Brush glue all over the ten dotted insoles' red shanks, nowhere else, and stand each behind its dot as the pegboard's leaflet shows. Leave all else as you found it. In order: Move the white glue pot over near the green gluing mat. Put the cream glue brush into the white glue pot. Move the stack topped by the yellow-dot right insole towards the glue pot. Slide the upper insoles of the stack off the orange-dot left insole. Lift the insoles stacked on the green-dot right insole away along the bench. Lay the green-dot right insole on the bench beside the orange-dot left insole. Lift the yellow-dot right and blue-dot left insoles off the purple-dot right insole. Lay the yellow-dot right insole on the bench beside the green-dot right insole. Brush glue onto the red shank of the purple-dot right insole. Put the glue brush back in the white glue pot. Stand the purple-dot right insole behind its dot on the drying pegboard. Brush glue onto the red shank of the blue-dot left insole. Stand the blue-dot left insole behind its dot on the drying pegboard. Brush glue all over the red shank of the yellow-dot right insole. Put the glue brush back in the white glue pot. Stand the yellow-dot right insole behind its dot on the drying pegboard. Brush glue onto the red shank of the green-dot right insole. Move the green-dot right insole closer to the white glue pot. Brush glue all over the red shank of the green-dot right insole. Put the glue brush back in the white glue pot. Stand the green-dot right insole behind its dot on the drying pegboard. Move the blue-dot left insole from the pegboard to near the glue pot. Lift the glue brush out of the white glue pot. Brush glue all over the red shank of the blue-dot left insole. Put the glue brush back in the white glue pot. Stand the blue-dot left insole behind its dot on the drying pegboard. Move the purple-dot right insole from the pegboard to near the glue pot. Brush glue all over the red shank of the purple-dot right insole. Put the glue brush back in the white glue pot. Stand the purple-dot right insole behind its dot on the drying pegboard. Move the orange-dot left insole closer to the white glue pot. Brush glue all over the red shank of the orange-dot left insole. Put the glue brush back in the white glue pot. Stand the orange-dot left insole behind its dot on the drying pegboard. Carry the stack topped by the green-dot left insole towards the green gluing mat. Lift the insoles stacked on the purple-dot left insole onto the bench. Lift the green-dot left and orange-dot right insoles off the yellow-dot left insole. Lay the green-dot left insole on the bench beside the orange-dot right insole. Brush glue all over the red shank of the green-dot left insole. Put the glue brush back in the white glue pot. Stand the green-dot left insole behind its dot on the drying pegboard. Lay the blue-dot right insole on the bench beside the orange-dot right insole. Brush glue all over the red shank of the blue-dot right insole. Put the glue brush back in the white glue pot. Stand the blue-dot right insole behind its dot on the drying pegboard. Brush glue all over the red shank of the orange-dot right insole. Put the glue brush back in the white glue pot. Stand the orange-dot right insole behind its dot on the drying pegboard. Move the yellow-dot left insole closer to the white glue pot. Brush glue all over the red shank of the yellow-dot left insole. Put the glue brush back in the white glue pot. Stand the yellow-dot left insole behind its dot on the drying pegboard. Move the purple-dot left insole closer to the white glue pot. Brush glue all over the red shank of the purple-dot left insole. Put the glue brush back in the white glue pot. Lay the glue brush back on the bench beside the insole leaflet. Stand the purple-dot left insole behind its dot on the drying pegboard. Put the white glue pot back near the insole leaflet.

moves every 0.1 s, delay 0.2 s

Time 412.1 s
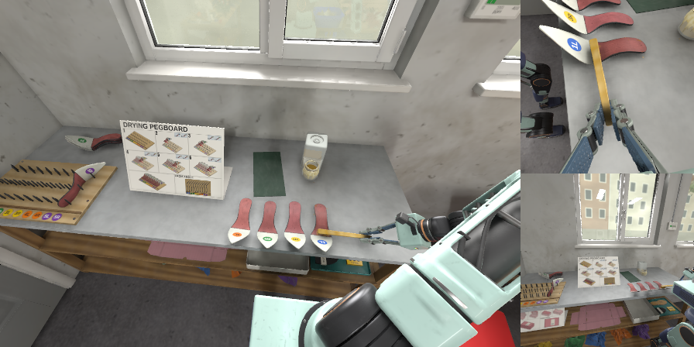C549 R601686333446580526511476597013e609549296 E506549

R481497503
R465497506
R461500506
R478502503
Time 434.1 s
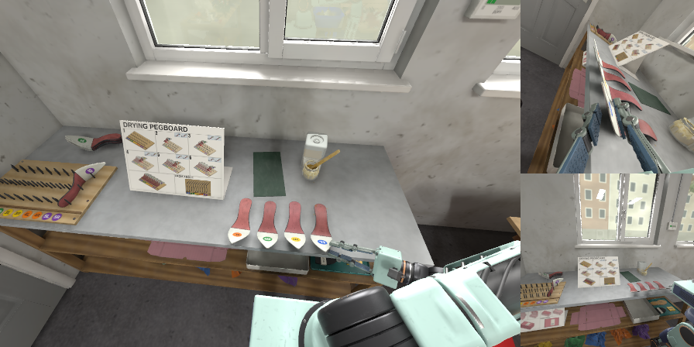C549 R568683321414527543508423564025e627576282 E506549

hold
hold
R500500500500500500475
hold
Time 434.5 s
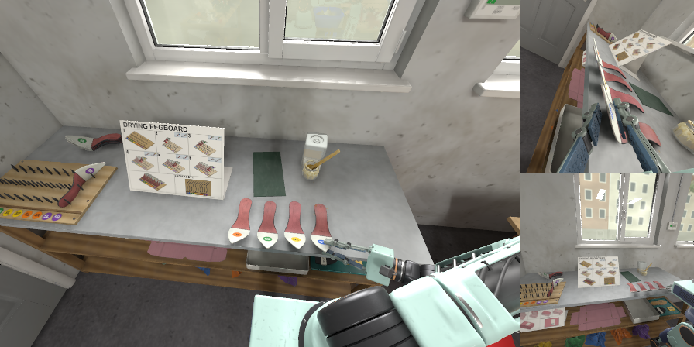C549 R564684322414527543508424564025e627577283 E506549

hold
hold
hold
hold
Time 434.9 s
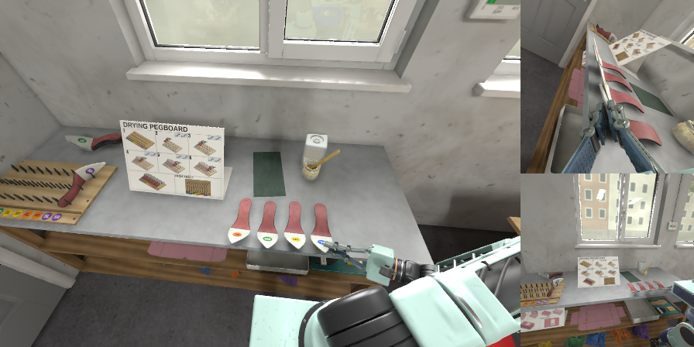C549 R564684322414527543508423564004e627577283 E506549

hold
hold
hold
R501490500
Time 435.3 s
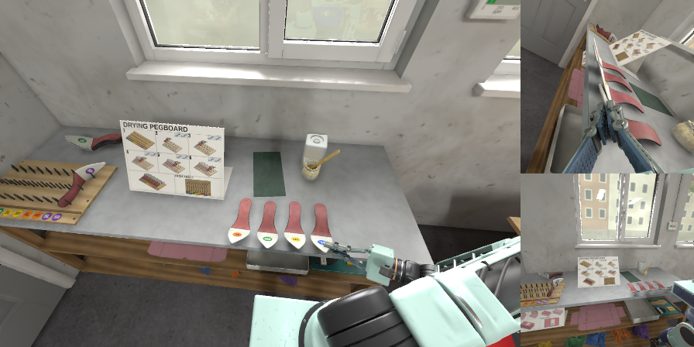C549 R564684322414527543508423564003e627577283 E506549

R500478500
R499462500
R500448500
R500441500
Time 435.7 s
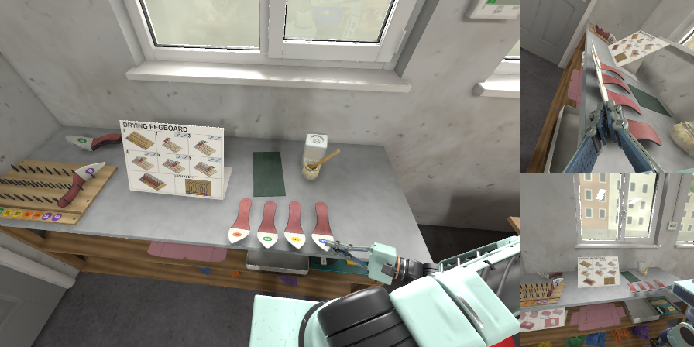C549 R564679322414527543508424564003e626572282 E506549

R499442500
R499456500
R500471499
R500487500
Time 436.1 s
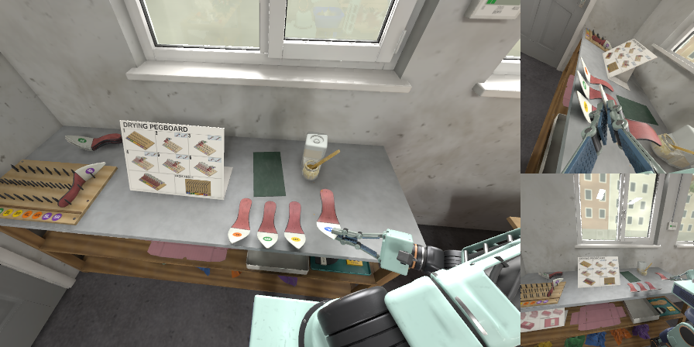C549 R565655322415528544507424564003e617548279 E506549

R500496500
hold
hold
hold
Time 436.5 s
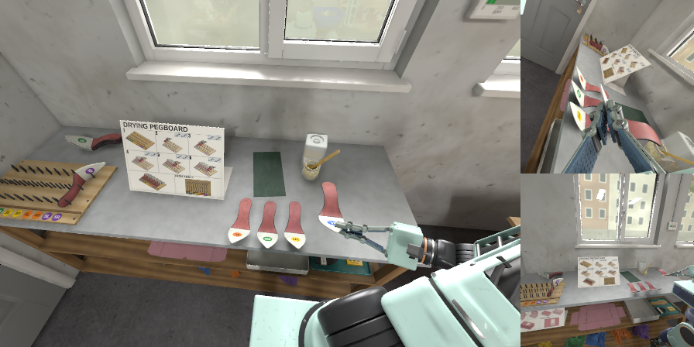C549 R564647322414527543508424564003e613542277 E506549

hold
B500502500
B500503500
B500505500
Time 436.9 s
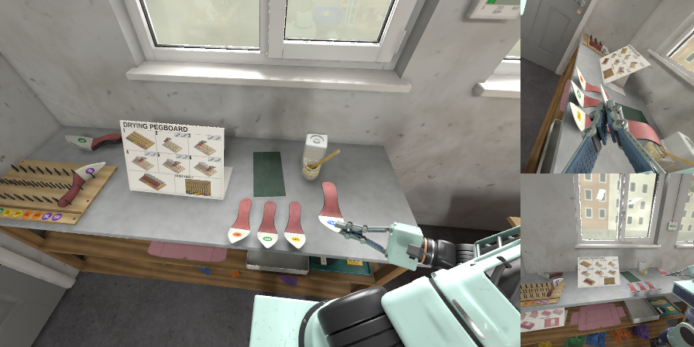C549 R564647322414527543508424564003e613542277 E506549

B500506500
B500508500
B500509500
B500510500
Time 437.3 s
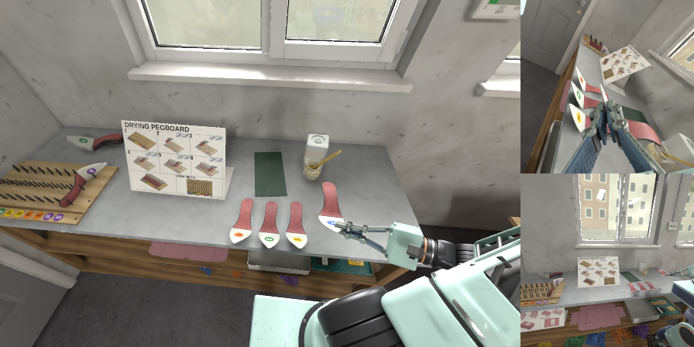C549 R564647322414527543508424564003e613542277 E506549

B500512500
B499514500
B499515500
R500500500 B500516500
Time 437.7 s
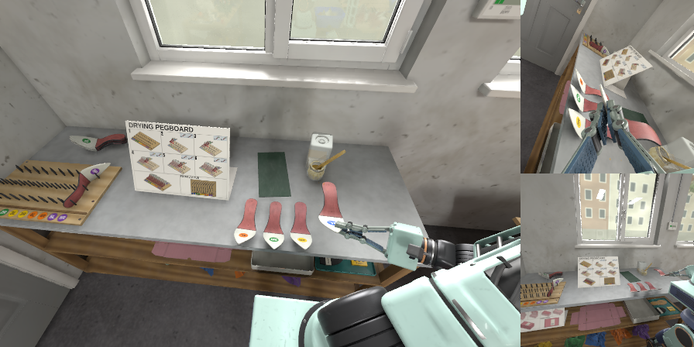C549 R564647322414527543508424564003e613542277 E506549

B500518500
B500520500
B500521500
B500522499
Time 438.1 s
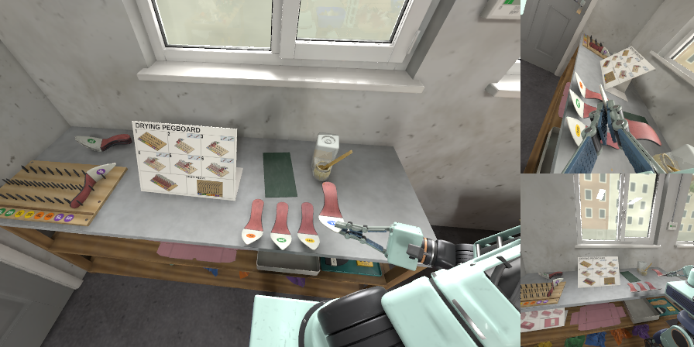C549 R564647322414527543508424564003e613542277 E506549

B499523499
B499524500
B500526500
B500528500
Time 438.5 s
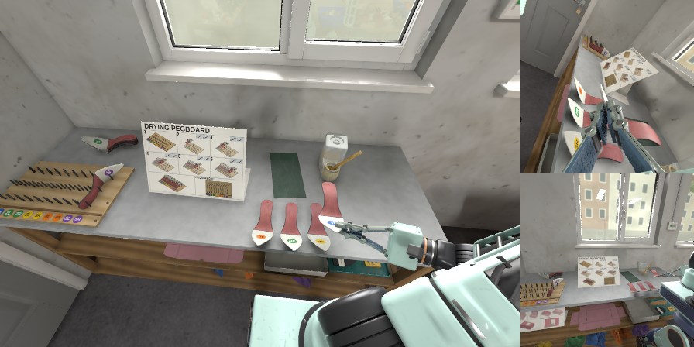C549 R564647322414527543508424564003e613542277 E506549

B499529500
B499529500
B500530500
B500531500
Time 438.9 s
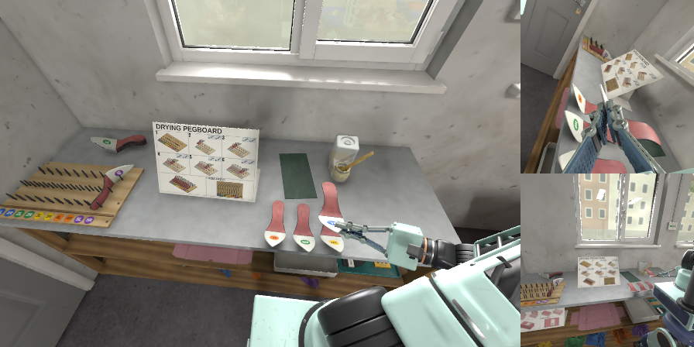C549 R564647322414527543508424564003e613542277 E506549

B499533500
B499534500
B500534499
B500535499
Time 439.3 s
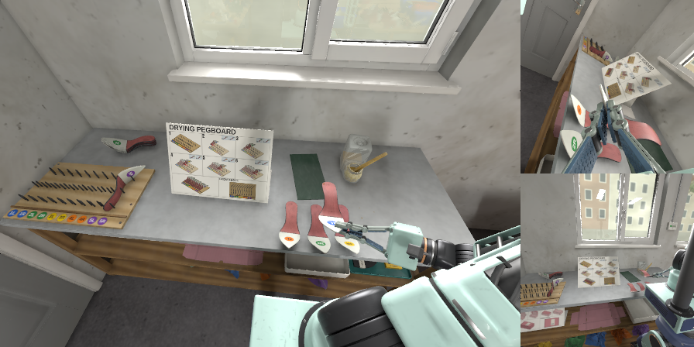C549 R564647322414527543508424564003e611542277 E506549

B499536500
B499537500
B500537500
B500537500
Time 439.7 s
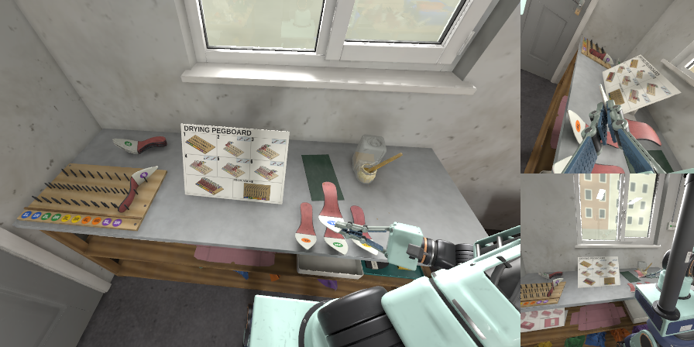C549 R564647322414527543508424564003e611542277 E506549

B499538500
B499539500
B499540499
B500539499
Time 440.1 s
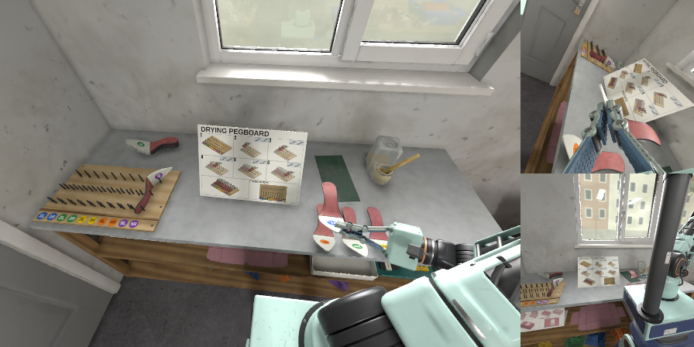C549 R564647322414527543508424564003e613542277 E506549

B500540500
B499540500
B499540500
B499540500
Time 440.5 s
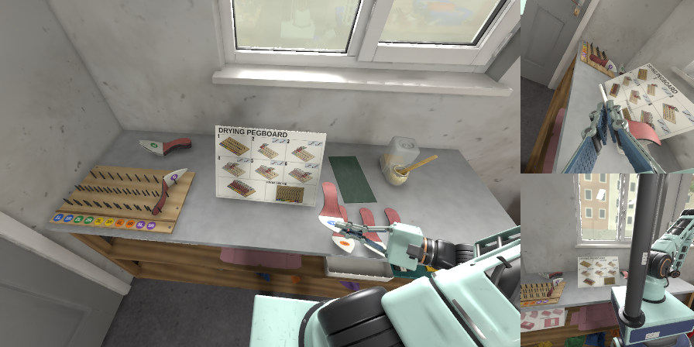C549 R564647322414527543508424564003e611542278 E506549

B499540500
B500541500
B500540499
B499541499
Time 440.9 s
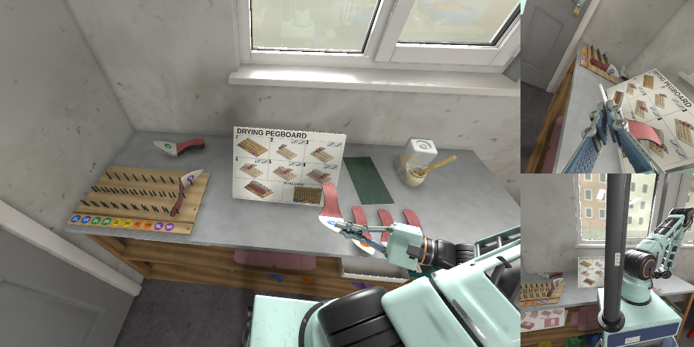C549 R564647322414527543508424564003e613542277 E506549

B499540500
B499540500
B500540500
B500539500
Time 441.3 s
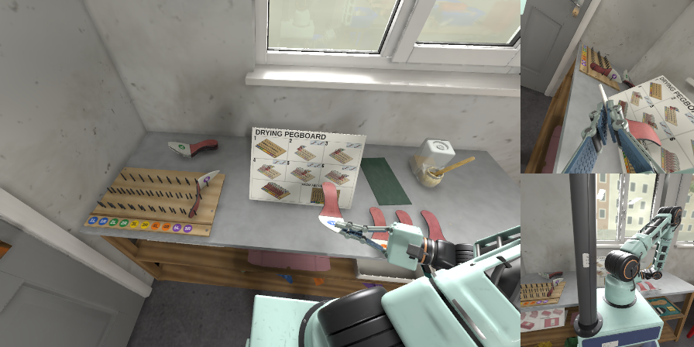C549 R565647322414527543508424564003e614542278 E506549

B499539500
B499538500
B499538499
B500538499
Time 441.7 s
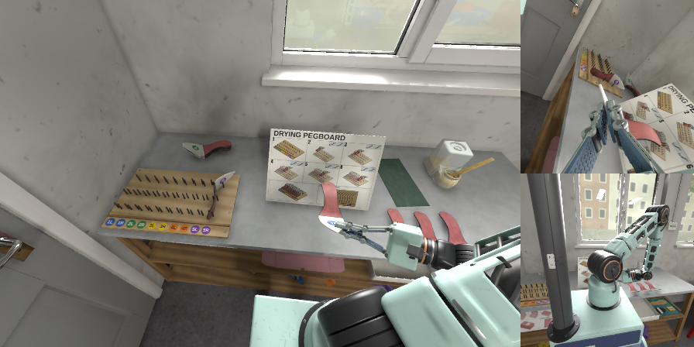C549 R564647322414527543508424564003e611542277 E506549

B500536500
B499536500
B499536500
B499535500
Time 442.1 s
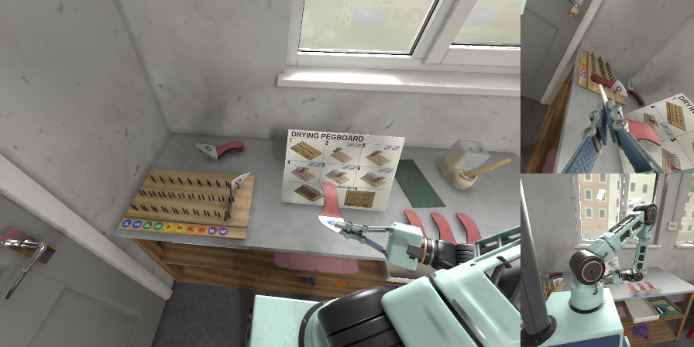C549 R564647322414527543508424564003e613542277 E506549

B500534500
B500533500
B500532500
B499530499
